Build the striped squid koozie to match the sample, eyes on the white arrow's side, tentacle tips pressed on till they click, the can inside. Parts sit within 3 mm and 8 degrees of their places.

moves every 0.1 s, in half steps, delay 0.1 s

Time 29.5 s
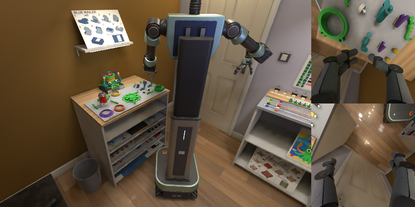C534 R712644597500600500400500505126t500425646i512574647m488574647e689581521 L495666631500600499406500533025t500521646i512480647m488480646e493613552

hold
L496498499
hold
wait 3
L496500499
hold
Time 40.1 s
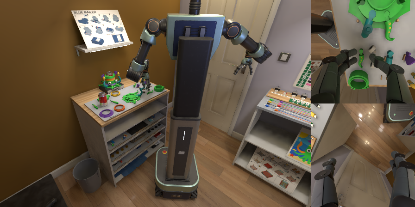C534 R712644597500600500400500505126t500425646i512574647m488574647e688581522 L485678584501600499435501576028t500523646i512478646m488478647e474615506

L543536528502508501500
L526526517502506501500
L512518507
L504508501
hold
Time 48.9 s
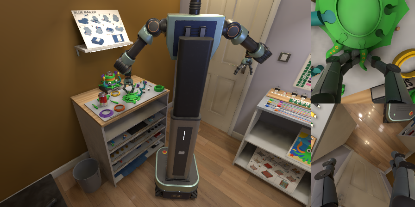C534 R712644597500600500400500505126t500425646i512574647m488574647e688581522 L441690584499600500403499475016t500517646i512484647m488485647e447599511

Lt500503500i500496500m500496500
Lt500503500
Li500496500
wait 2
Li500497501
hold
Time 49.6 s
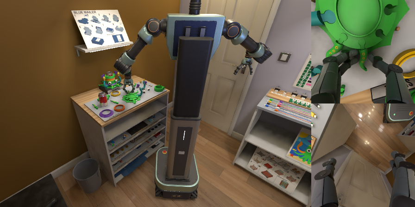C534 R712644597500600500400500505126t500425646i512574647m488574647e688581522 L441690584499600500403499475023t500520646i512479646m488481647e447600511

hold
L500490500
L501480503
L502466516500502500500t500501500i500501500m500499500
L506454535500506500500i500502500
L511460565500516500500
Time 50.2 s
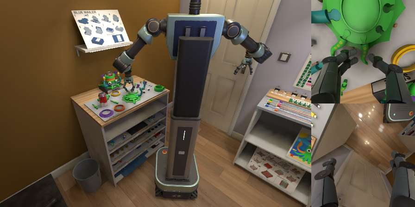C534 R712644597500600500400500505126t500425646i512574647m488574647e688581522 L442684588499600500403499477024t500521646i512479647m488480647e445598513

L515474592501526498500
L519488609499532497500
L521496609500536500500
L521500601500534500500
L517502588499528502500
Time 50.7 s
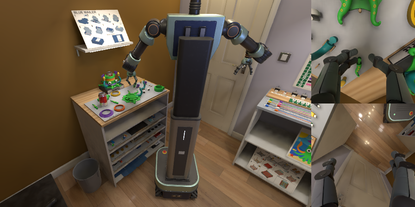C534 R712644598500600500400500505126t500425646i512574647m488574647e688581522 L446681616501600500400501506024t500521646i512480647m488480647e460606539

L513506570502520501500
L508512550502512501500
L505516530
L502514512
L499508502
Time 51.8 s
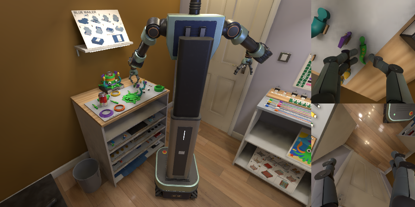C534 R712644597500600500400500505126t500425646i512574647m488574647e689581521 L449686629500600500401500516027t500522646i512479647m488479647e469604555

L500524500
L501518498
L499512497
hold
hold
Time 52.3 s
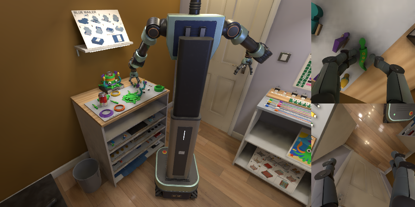C534 R712644597500600500400500505126t500425646i512574647m488574647e689581521 L449691629500600500401500516029t500524646i512478647m488477647e470603558

hold
Lt500495500i500505500m500506500
hold
Lt500495500i500505500
Lt500495500i500506500m500506500
Lt500495500i500505500m500506500
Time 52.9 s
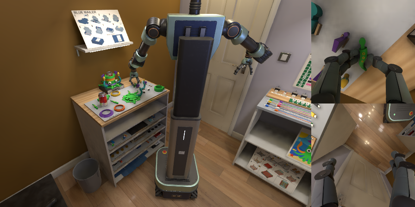C534 R712644597500600500400500505126t500425646i512574647m488574647e689581521 L449691629500600500401500516020t500519646i512482647m488482647e470603558

Lt500495500i500506500m500506500
L497500497t500500499i500500499m500507499
Lt500495498i500505498m500505498
Lt500487495i500510496m500510496
Lt500480491i500515494m500514494
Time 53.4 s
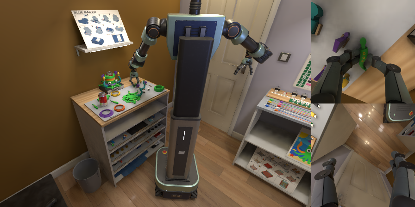C534 R712644597500600500400500505126t500425646i512574647m488574647e689581521 L449691629500600500401500516015t500517646i512485647m488484647e470603558

Lt500480491i500515494m500515494
Li500516494
hold
hold
L499492497
L498482495
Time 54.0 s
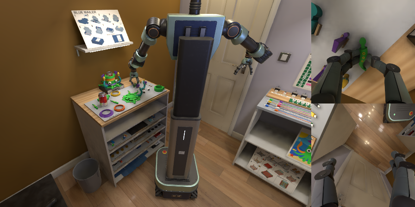C534 R712644598500600500400500505126t500425646i512574647m488574647e689581521 L449691628500600500401500516013t500515645i512486647m488485647e470604557

L494460487502498501500
L488446471502492501500
L479450444503474499500
L470462417505454498500
L464478400507436498500
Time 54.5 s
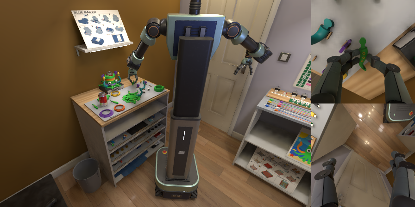C534 R712644598500600500400500505126t500425646i512574647m488574647e689580521 L445680617499600503400499497013t500515645i512486647m488485647e459606538

L462492395508426501500
L464500395510422502500
L465500398507420503500
L465500402507424503500
L468500412505434504500
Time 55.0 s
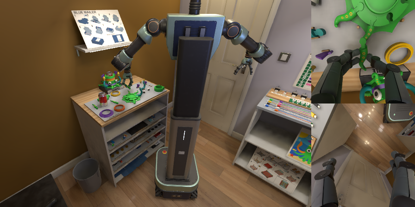C534 R712644597500600500400500505126t500425646i512574647m488574647e688581522 L435679590492599508427500432013t500515645i512486647m488485647e439591511

L473504421503448503500
L476508430503460503500
L483516446502474501500
L487520463500486500500
L492518477
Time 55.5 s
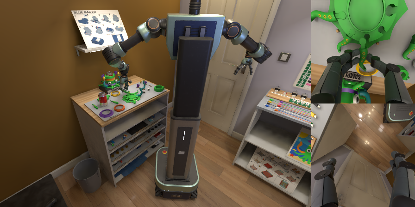C534 R712644597500600500400500505126t500425646i512574647m488574647e688581522 L430682573487599507452500412013t500515645i512486647m488485647e433580503

L495514490
L499508497
hold
hold
hold
hold
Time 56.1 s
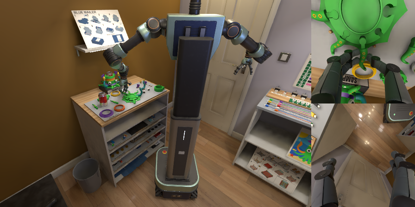C534 R712644597500600500400500505126t500425646i512574647m488574647e688581522 L429684572487599507453500412013t500515645i512486647m488485647e434582502

L499500497500498500500
L501502498
L501504498
L501504498
L501502498
L503500497
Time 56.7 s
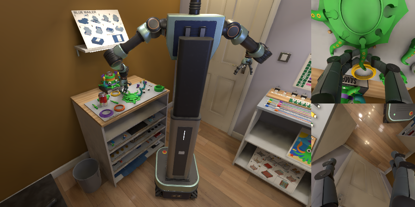C534 R712644597500600500400500505126t500425646i512574647m488574647e688581522 L429685572487599506454500411013t500515645i512486647m488485647e435583502

L501502496501500498500
L501502498499500497500
L498504499496500494500
L496506499497500490500
hold
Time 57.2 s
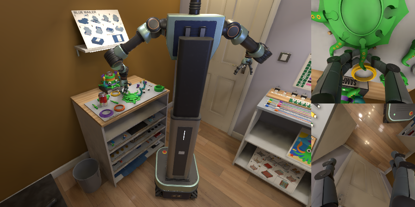C534 R712644597500600500400500505126t500425646i512574647m488574647e688581522 L429687572490599505454500411013t500515645i512486647m488485647e435584503

hold
hold
hold
L498504499496500494500
L496510500494500489500
L496512500495500490500
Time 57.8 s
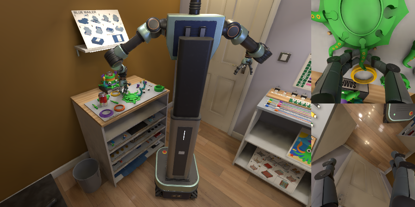C534 R712644597500600500400500505126t500425646i512574647m488574647e688581522 L429688572495600503454500411013t500515645i512486647m488485647e436586504

L498510499498500493500
L501508498500500496500
hold
L500500500
L498500499
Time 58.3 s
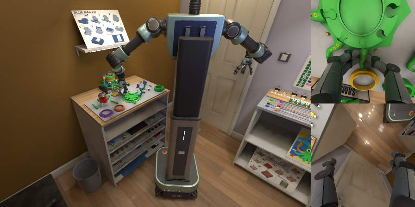C534 R712644597500600500400500505126t500425646i512574647m488574647e688581522 L429690572500600501454501411013t500515645i512486647m488485647e438588505

hold
hold
Lt500486494i500512495m500512495
Lt500495499i500504499m500504499
Lt500501500i500499500m500499500
Lt500502500i500498500m500498500
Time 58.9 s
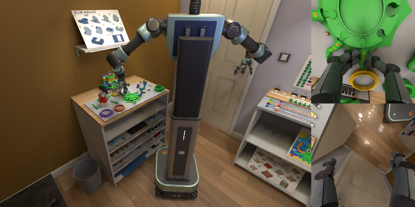C534 R712644597500600500400500505126t500425646i512574647m488574647e688581522 L429690572500600502454501411014t500516646i512485647m488484647e438588506

Lt500503500i500497500m500497500
Lt500504500i500496500m500496500
Lt500504500i500496500
hold
hold
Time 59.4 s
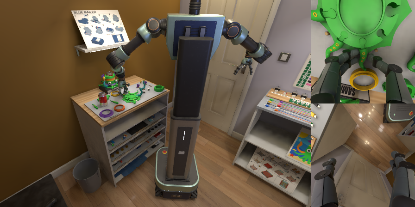C534 R712644597500600500400500505126t500425646i512574647m488574647e688581522 L429690572500600502454501411024t500521646i512481647m488480647e438588505

hold
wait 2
L501492498
L503482499
L514470503500506500500
L531460508500514500500
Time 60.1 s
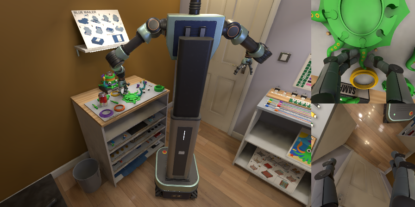C534 R712644597500600500400500505126t500425646i512574647m488574647e688581522 L429688573500600502453501412025t500522646i512480647m488479647e435585505

L556458516500530500500
L578464525498546499500
L594468535498562499500
L597468543500574500500
L593468554500580500500
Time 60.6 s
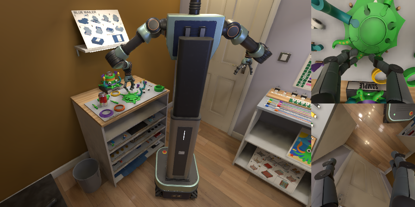C534 R712644597500600500400500505126t500425646i512574647m488574647e688581522 L449678580500600501421501438025t500522646i512479647m488479647e441592506

L585466563500582500500
L572468574500580500500
L558470577500572500500
L549472577500562500500
L539476569499552502500
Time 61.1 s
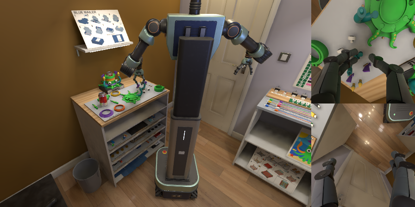C534 R712644597500600500400500505126t500425646i512574647m488574647e688581522 L469669599501600500400501506025t500522646i512479647m488479647e462610522

L530482555499536502500
L525486546500526500500
L516494530500516500500
L509498516
L502500507502502501500
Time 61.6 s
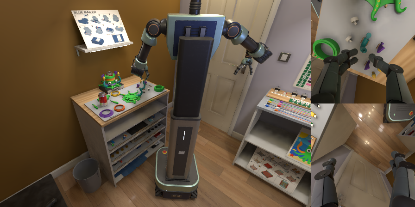C534 R712644598500600500400500505126t500425646i512574647m488574647e689581521 L476666612500600499405500533025t500522646i512479647m488479647e472614533

hold
hold
hold
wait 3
L497500497
hold
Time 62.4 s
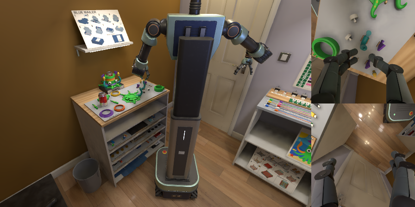C534 R712644597500600500400500505126t500425646i512574647m488574647e689581521 L476666613500600500406500533025t500522646i512479647m488479647e473614533

hold
hold
L499510497t500501500i500499500m500499500
L497526497
L497546497
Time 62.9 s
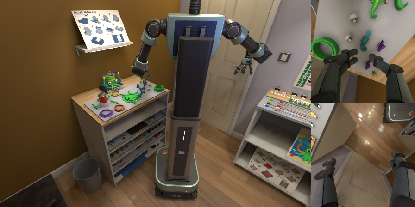C534 R712644597500600500400500505126t500425646i512574647m488574647e689581521 L476669613500600500406500533027t500522646i512479647m488479647e473614533

L499558497501500498500
L501554498m500499499
L499544497
L498528499
L498516499
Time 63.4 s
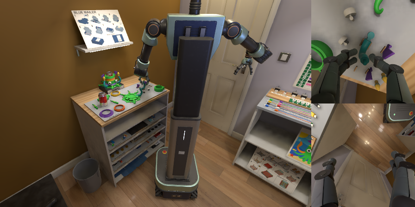C534 R712644597500600500400500505126t500425646i512574647m488574647e689581521 L476682613500600500406500533027t500523646i512479647m488478646e477615533

L499508497
hold
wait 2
Lt500494499i500506499m500505500
hold
Lt500495500i500506500
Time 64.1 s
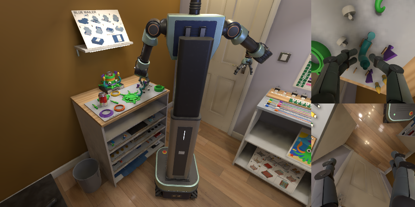C534 R712644597500600500400500505126t500425646i512574647m488574647e689581521 L476683613500600500406500533023t500520645i512481647m488480646e477615533

Lt500496500i500505500m500505500
Lt500496500i500505500m500505500
Lt500495500i500505500
Lt500496500i500505500m500502500
Lt500499500i500501500
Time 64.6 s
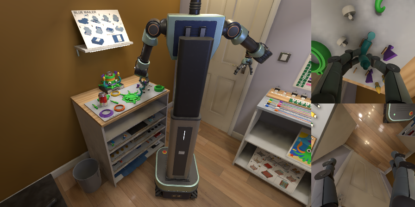C534 R712644597500600500400500505126t500425646i512574647m488574647e689581521 L476683613500600500406500533011t500515646i512488647m488485647e477615533

Lt500493496i500506497m500507497
Lt500486493i500511495m500512495
Lt500481491i500514493m500515494
Lt500483492
Lt500483492
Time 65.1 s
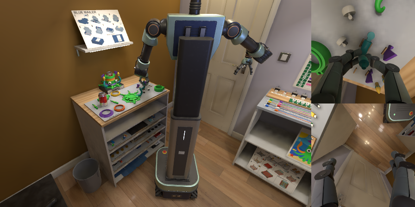C534 R712644597500600500400500505126t500425646i512574647m488574647e689581521 L476683613500600500406500533007t500512645i512490646m488486646e477615533

Lm500515494
Li500512495
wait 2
L498490499
L498482499
L499466497
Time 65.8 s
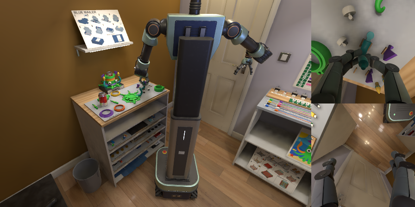C534 R712644597500600500400500505126t500425646i512574647m488574647e689581521 L476682613500600500406500533007t500512645i512490646m488486646e476615533

L499454497
L497454497
L497460497
L499470497
L498482499
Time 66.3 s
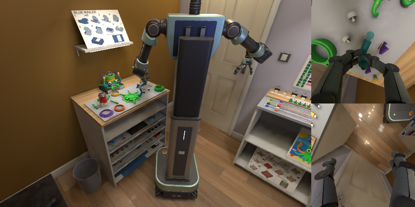C534 R712644597500600500400500505126t500425646i512574647m488574647e689581521 L476671613500600501406500533007t500512645i512490646m488486646e473614533

hold
hold
L499498497
hold
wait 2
B497502502
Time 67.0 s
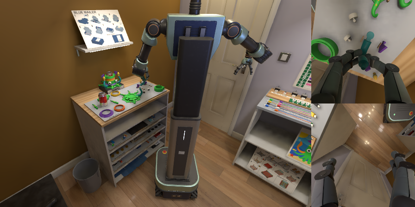C534 R712644597500600500400500505126t500425646i512574647m488574647e689581521 L476670613500600500406500533007t500512645i512490646m488486646e473614533

B487507510
B474513521
B462518530
B453522536
B448525541
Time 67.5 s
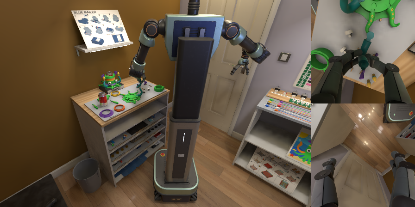C534 R698645596500600499400500497126t500425646i512574647m488574647e679580516 L462670595500600500403500526007t500512645i512490646m488486646e462614509

B449525541
B453523538
B462518530
B474512521
B487506511
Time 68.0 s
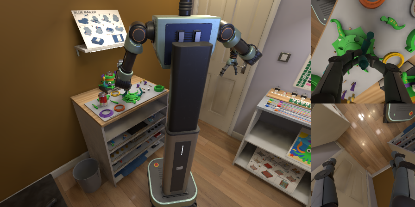C534 R670643588500600500401500484126t500425646i512574647m488574647e663581509 L436670554501600501401501513007t500512645i512490646m488486646e450614475

hold
hold
hold
hold
hold
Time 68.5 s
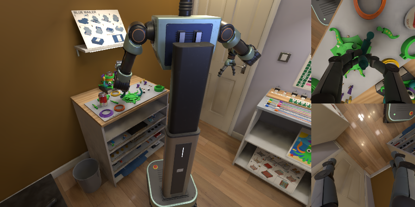C534 R670645589500600499401500483126t500425646i512574647m488574647e663581509 L436670554500600500401500512007t500512645i512490646m488486646e450614474

hold
hold
hold
L499500502
hold
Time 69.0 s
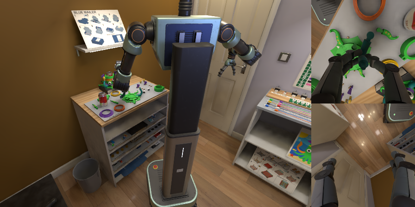C534 R669644588500600500401500483126t500425646i512574647m488574647e663581509 L436670552500600500401500512007t500512645i512490646m488486646e450614474

L500498496500494500500
L501498492500486500500
L502498490503472499500
L502500490503456499500
L502500490503440499500
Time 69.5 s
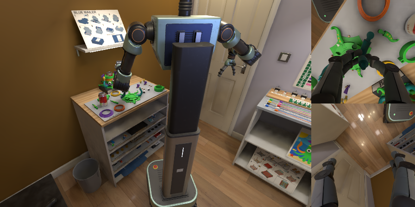C534 R669644588500600500401500483126t500425646i512574647m488574647e663581509 L436670551500600501400500495007t500512645i512490646m488486646e450614472

L504500491503428499500
L504500489503424499500
L504500489503422499500
L504498489504422500500
L504500489504422500500
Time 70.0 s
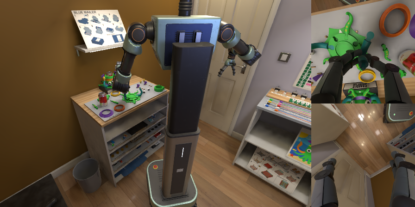C534 R669644588500600500401500483126t500425646i512574647m488574647e663581509 L437670549499600504425502433007t500512645i512490646m488486646e450615468

L504500491504420501500
L504500491502422501500
L504500491502424501500
L502500490501422503500
L504500491501420503500
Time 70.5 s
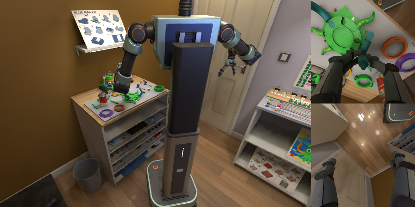C534 R669644588500600500401500483126t500425646i512574647m488574647e663581509 L438671547495600504490504401007t500512644i512490646m488486646e453616466

L503500493503422503500
L503500493502420505500
L504500491500420504500
L504502491499422502500
L503502493499424502500
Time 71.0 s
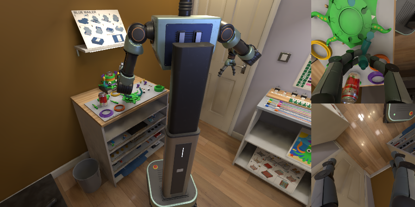C534 R669644588500600500401500483126t500425646i512574647m488574647e663581509 L439671545489599499561506421007t500512644i512490646m488486646e457617467

L501502492499424504500
L501504492499422504500
L503506493499430502500
L503506493499440502500
L501506492499456502500
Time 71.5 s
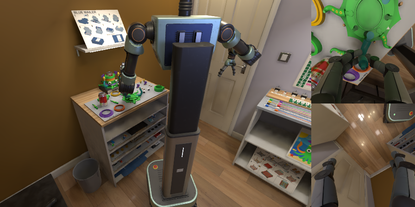C534 R669644588500600500401500483126t500425646i512574647m488574647e663581509 L440673543490599491597507478007t500512644i512490646m488486646e459617470

L502510490499472502500
L501514492500484500500
L500514494
L499508497i500511496m500516493
hold
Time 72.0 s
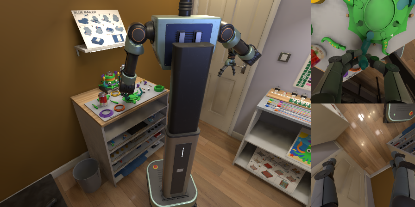C534 R669644588500600500401500483126t500425646i512574647m488574647e663581509 L441676542492599488600508497007t500512644i512490646m488486646e460618470

hold
L497502497
L496506499502500501500
L496506499
L498502499
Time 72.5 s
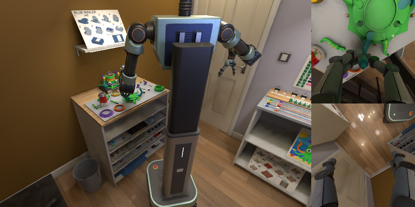C534 R669644588500600500401500483126t500425646i512574647m488574647e663581509 L441677542491599489600508497007t500512645i512490646m488486646e460618470

L500502500
hold
L500502500503500499500
L499502497
L498504495505500498500
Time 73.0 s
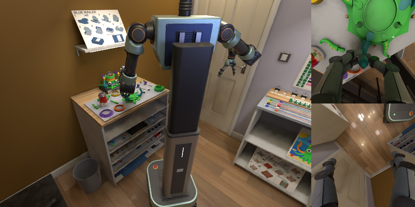C534 R669644588500600500401500483126t500425646i512574647m488574647e663581509 L441678543492599490600508497007t500512645i512490646m488486646e460618470

L496504494508500497500
L498502495
L499500497503500499500
hold
hold
